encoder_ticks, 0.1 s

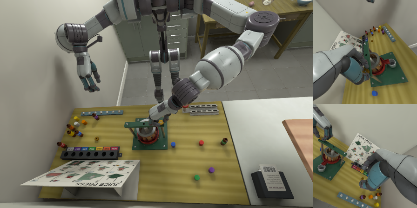R joints 40 68 -16 131 60 -89 43, 538 -350 368, 3 0 -100, 100 0 3, 41, tips 21 27 153, 34 89 154, 9 88 155. L joints 95 33 -96 88 105 -49 -27, 711 -13 238, 1 0 -100, -25 97 -1, 16, tips 23 -39 153, 34 -75 154, 9 -75 154. Torso joints 571. Base. Camera 1045 54 899, -55 -12 -82, -2 99 -13
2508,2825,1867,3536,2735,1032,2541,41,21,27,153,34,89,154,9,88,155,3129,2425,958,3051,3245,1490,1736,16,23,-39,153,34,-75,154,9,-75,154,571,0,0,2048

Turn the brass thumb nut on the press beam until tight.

2507,2824,1867,3535,2735,1033,2540,41,21,28,153,33,89,155,9,89,155,3084,2396,1026,2979,3321,1380,1527,3,23,-40,153,34,-74,154,9,-75,154,571,0,0,2048
